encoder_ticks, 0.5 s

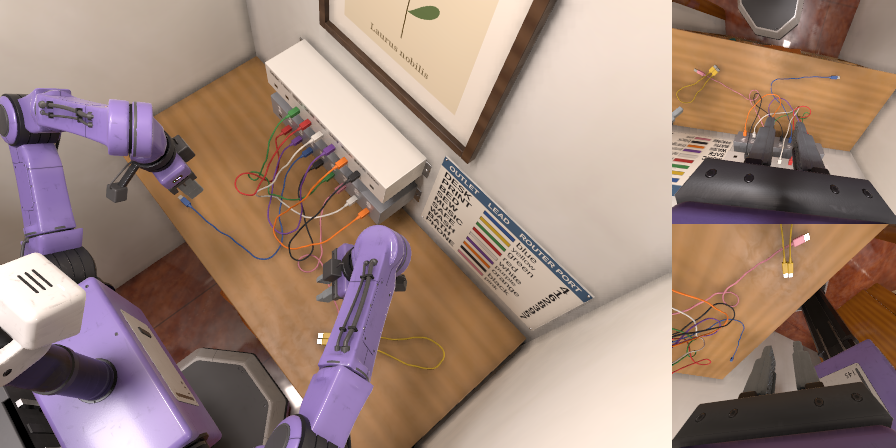R joints 146 15 34 86 27 -103 -81, 452 -83 287, -38 26 -89, -62 -78 4, 27. L joints 140 55 91 113 3 -144 122, 355 200 421, 17 0 -99, 0 100 0, 27. Torso joints 726. Base. Camera 290 -303 1220, 26 31 -91, 78 -63 1
3712,2213,2433,3028,2355,879,1127,27,3643,2673,3080,3329,2081,412,3431,27,726,0,0,2048

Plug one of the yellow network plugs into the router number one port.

3621,2177,2169,3141,2506,1113,769,27,3643,2674,3080,3330,2082,412,3431,27,726,0,0,2048
